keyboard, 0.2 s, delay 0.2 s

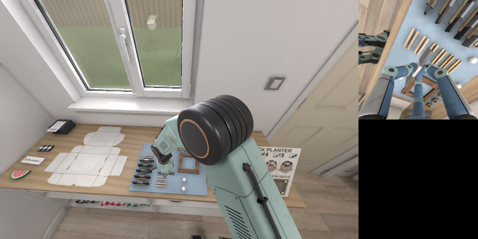R -76 697 294, -1 100 1, 1 -1 100, 0, tips 0 -11 145, 3 5 145, -6 5 144. Base. Camera 790, 0 69 73, 100 0 0

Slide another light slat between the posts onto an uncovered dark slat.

> d35 r18 w28 q2 z49
